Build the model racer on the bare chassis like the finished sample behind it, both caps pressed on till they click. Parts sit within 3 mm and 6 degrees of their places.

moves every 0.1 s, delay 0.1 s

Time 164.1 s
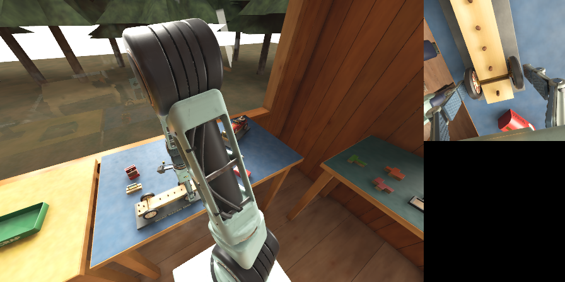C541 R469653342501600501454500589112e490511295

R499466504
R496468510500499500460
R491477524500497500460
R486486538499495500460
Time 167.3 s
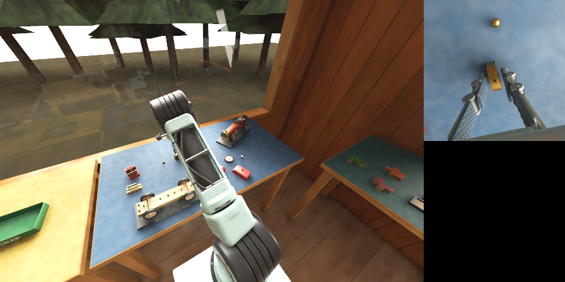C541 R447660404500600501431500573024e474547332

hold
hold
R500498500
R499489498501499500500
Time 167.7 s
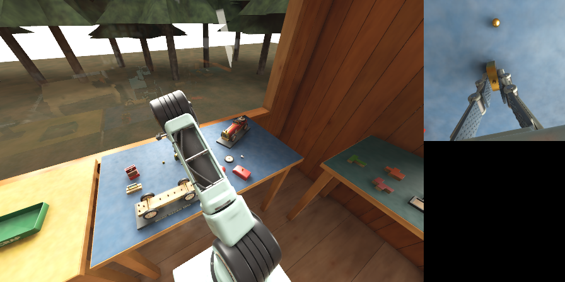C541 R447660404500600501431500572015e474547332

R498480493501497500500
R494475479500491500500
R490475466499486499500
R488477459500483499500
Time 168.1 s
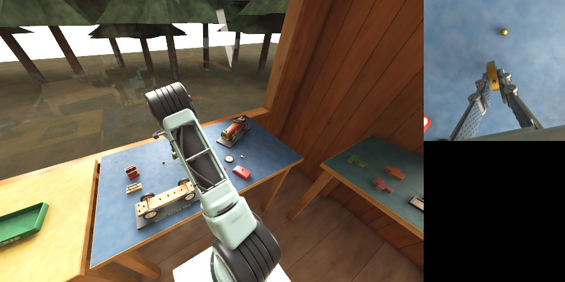C541 R444650396500600502423499563015e475537324

R487480456499481499500
R487483454499480500500
R486484454499480500500
R487485455499481499500
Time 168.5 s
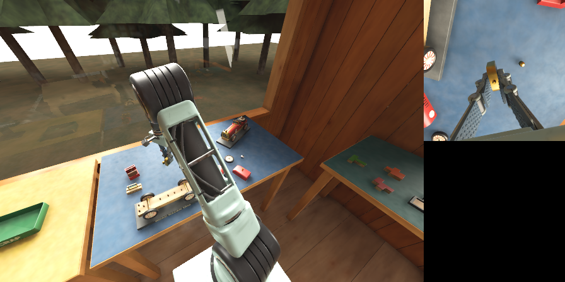C541 R439643379500600502409499541015e477527315

R486486455499481499500
R487488455499481500500
R487488454499480500500
R487489454500480500500
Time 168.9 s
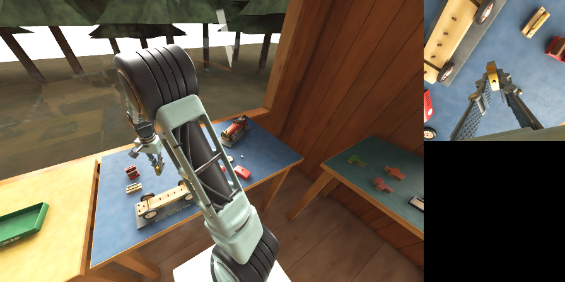C541 R434637359500600502401500513015e480519303

R486491454500481500500
R487493455499481500500
R487494456499481499500
R487496455499480499500
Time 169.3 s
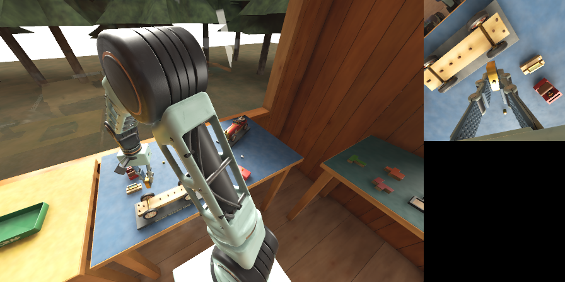C541 R428633339499600502401500484015e484513293

R487499456499481500500
R489505461500484500500
R491509470500488500500
R494510482499492500500
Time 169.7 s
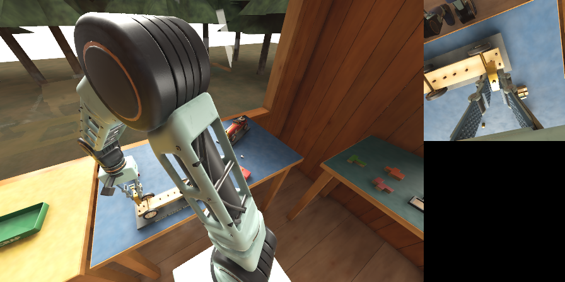C541 R423634321500600502409500459015e485511287

R498509493
R500505498
R500502500500500501500
hold
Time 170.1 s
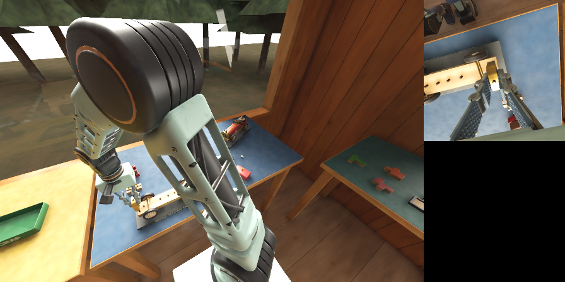C541 R422637318500600501411500454015e483512287

hold
R500506500
R500512500
R500514500
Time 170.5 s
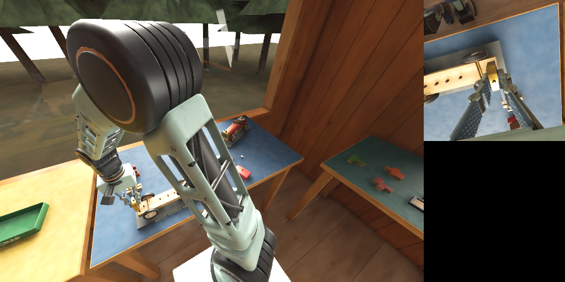C541 R422639318499600501411500454015e483512288

R500512500
R500509500
R500507500
R500506500
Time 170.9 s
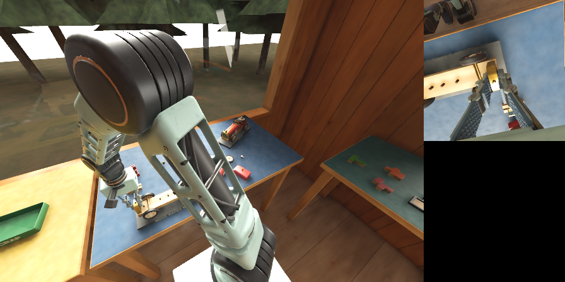C541 R422644318499600501411500454015e480514289

R500505500
hold
hold
R500501500500500500515
hold
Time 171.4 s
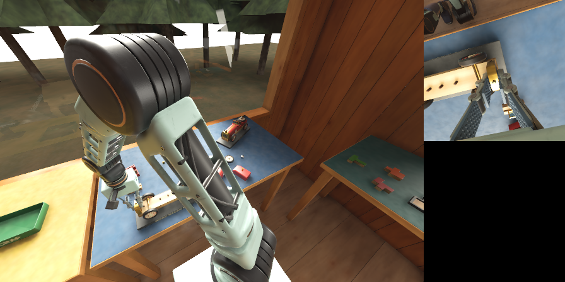C541 R421645318499600501411500454015e479514290

hold
hold
hold
hold
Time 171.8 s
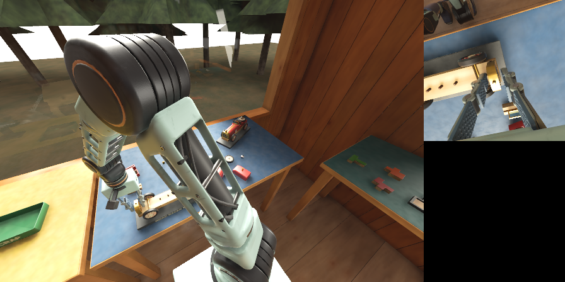C541 R421646318499600501411500454030e479514290

R500492500
R500479500
R503470502500501500500
R509471505500503499500
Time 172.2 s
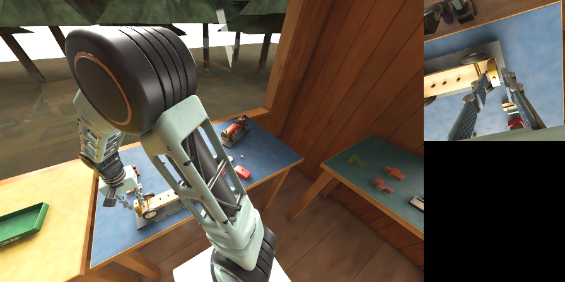C541 R422638318499600501411500455030e483512287

R520477512500506499540
R533486521500510500540
R543493526500513500540
R545498528500515500536
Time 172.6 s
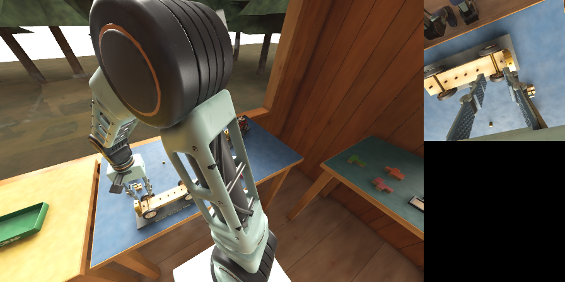C541 R435631326499600501406500467050e493508285

R545502528500515500500
R546505529500514499500
R546506529500514499500
R546507528500515499500
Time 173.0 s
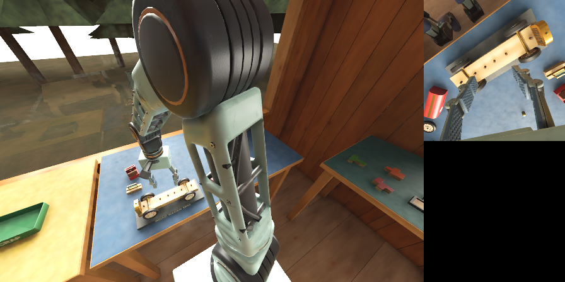C541 R453632337499600501401500486074e498507286

R544508527500515500500
R545510528500515500500
R546510529500514499500
R545510528501514499500
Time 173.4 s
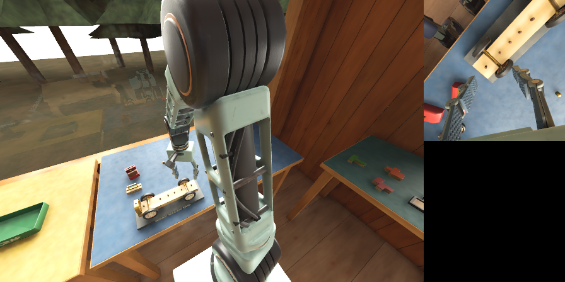C541 R472636349499600500400499509074e501507289

R544511528501514499500
R545512527500514499500
R544513528500514500500
R544514527501514500500
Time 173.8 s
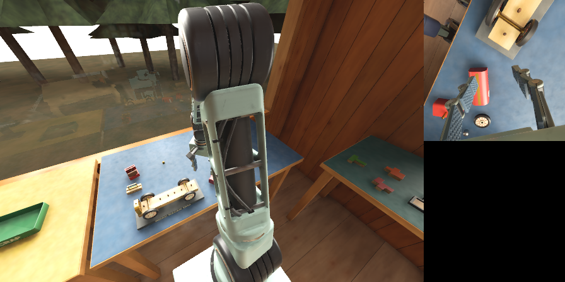C541 R494642363500600500405500532074e503510300

R540513525501513499500
R532512520501511499500
R522510514501507499500
R512507508501504500500
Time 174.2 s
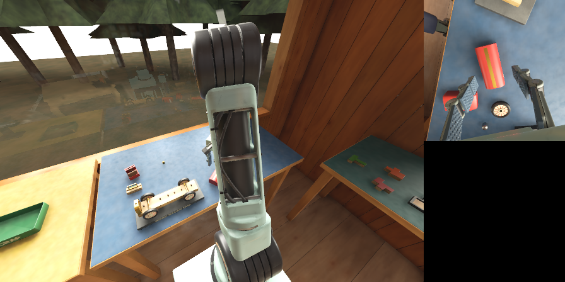C541 R508647371500600501411500546074e504513308

R505503503
R502501500
hold
hold
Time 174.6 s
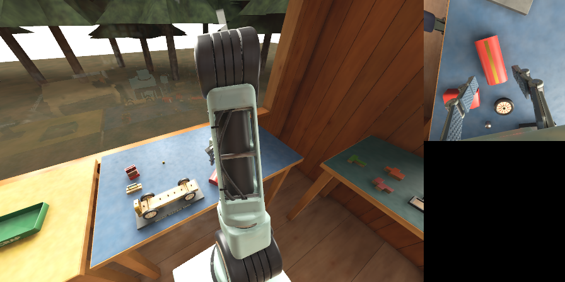C541 R510648373500600502412499548074e505514311

R499500500
hold
hold
R499501500
hold
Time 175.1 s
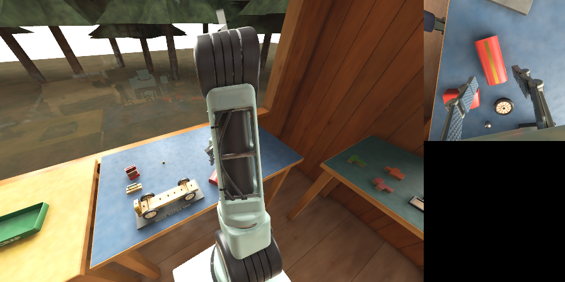C541 R510648373500600502412499548074e505514311

hold
hold
R500514500
R500529500499500500500
R500531501
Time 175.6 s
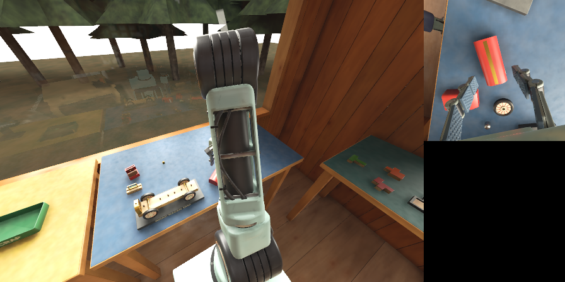C541 R510652373500600501412500548074e504517316

R501525501
R500517500
R500510499
R500504500
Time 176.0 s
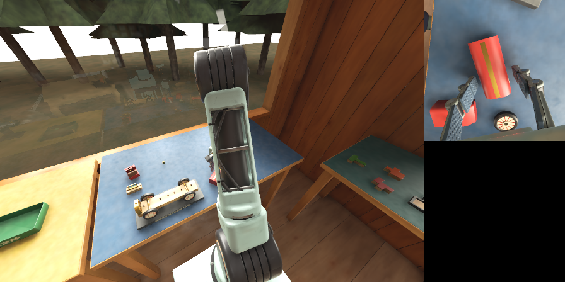C541 R510662373500600500412500548074e504521320

hold
hold
R501500500500500500466
hold
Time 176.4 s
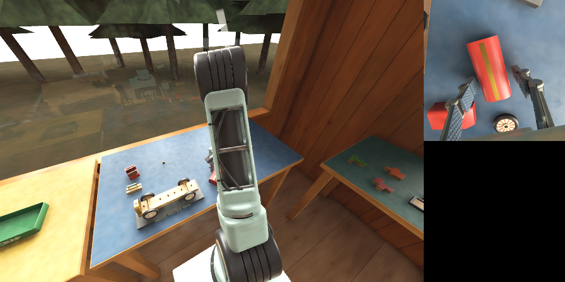C541 R510663373500600501412500548074e504521321

R500500500
hold
hold
hold
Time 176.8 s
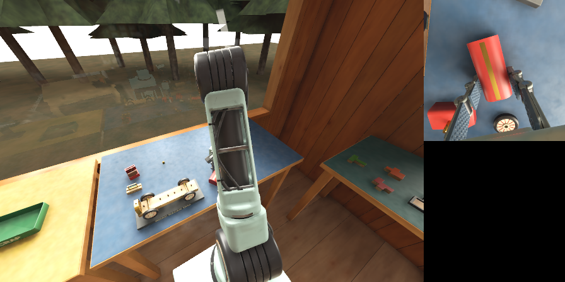C541 R510663373500600501412500548051e504521321

R500498500
R500488499
R498477498
R491465494500502500500
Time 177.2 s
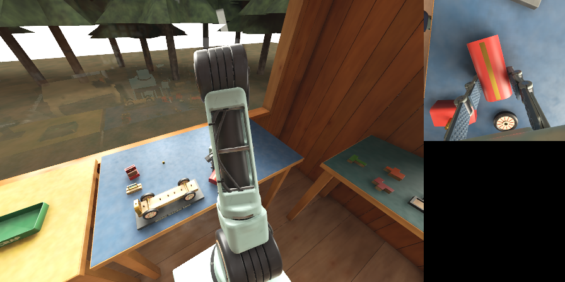C541 R510660372500600501412500548051e504520320

R482458489500505500500
R473460482500507499500
R465467477499508500500
R460474474499509500500
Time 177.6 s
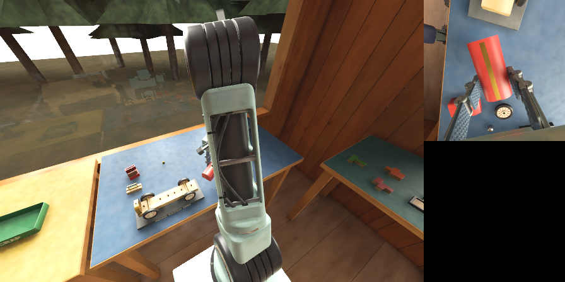C541 R499641365500600501417500556051e502510301

R458479473499510500500
R456484471500511500500
R454487471500511501500
R455491470499511501500
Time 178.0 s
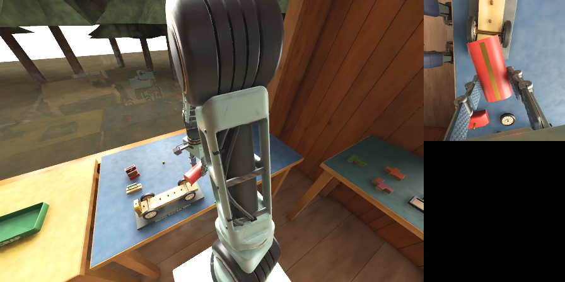C541 R479634353501600502427499569051e502506289

R455493471499511500500
R454494471500511500500
R453495470500512501500
R454498470499512501500
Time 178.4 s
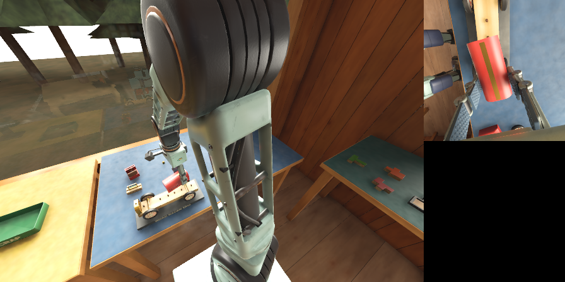C541 R462631341501600502438500579051e500506284

R455501471499511501500
R461503475500509501500
R470503481500508501500
R482503488
